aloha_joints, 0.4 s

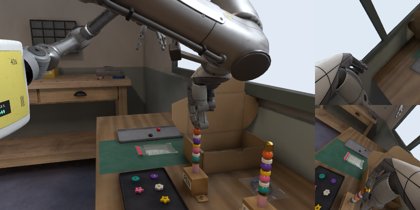R joints 107 61 -122 76 -15 61 91, 658 -194 161, 0 0 -100, -4 100 0, 5, tips 17 35 122, 20 65 123, 7 48 68, -11 46 60. L joints 61 100 -26 115 94 -83 38, 547 460 339, 0 0 -100, -100 0 0, 104, tips 9 10 133, 25 -112 135, 6 -113 135, -11 -113 131. Torso joints 578. Camera 558 -678 323, 2 97 -23, 100 -2 0
[1.060, 1.739, -0.461, 2.000, 1.645, -1.452, 0.656, 1.00, 0.009, 0.010, 0.133, 0.025, -0.112, 0.135, 0.006, -0.113, 0.135, -0.011, -0.113, 0.131, 1.875, 1.059, -2.121, 1.323, -0.269, 1.072, 1.583, 0.05, 0.017, 0.035, 0.122, 0.020, 0.065, 0.123, 0.007, 0.048, 0.068, -0.011, 0.046, 0.060, 0.578]

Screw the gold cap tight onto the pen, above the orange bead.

[1.061, 1.741, -0.459, 2.000, 1.648, -1.453, 0.656, 1.00, 0.009, 0.010, 0.133, 0.025, -0.112, 0.135, 0.006, -0.113, 0.135, -0.011, -0.113, 0.131, 1.804, 0.775, -2.079, 0.872, -0.384, 1.761, 0.834, 0.08, 0.017, 0.033, 0.122, 0.019, 0.067, 0.124, 0.007, 0.047, 0.074, -0.011, 0.044, 0.065, 0.577]
